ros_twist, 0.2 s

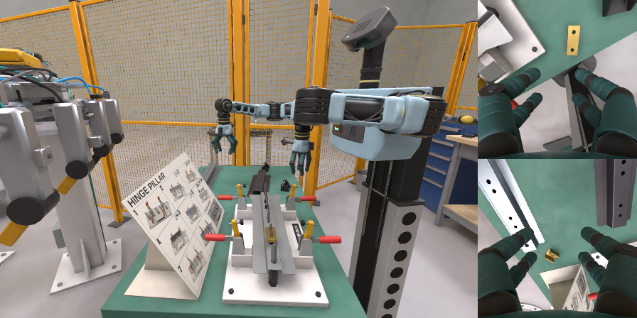R 553 -318 209, 1 0 -100, -87 50 -1, 56, tips 18 -36 131, 19 36 131, -19 37 131, -19 -36 131. L 248 -89 168, -1 1 -100, -67 -74 -1, 41, tips 19 29 131, 19 -28 131, -19 -28 131, -19 28 131. Base. Camera 601 752 487, -10 -95 -29, -99 11 -2

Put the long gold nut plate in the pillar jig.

right_twist: {linear: {x: 0.000, y: 0.000, z: 0.000}, angular: {x: 0.00, y: 0.00, z: 0.00}}
right_gripper: {position: 0.056}
right_thumb: {thumb_x: 0.000, thumb_y: 0.000, thumb_z: 0.000}
right_index: {index_x: 0.000, index_y: 0.000, index_z: 0.000}
right_middle: {middle_x: 0.000, middle_y: 0.000, middle_z: 0.000}
right_ring: {ring_x: 0.000, ring_y: 0.000, ring_z: 0.000}
left_twist: {linear: {x: 0.000, y: -0.110, z: -0.200}, angular: {x: 0.00, y: 0.00, z: 0.00}}
left_gripper: {position: 0.041}
left_thumb: {thumb_x: 0.000, thumb_y: 0.000, thumb_z: 0.000}
left_index: {index_x: 0.000, index_y: 0.000, index_z: 0.000}
left_middle: {middle_x: 0.000, middle_y: 0.000, middle_z: 0.000}
left_ring: {ring_x: 0.000, ring_y: 0.000, ring_z: 0.000}
cmd_vel: {linear: {x: 0.000, y: 0.000}, angular: {z: 0.00}}
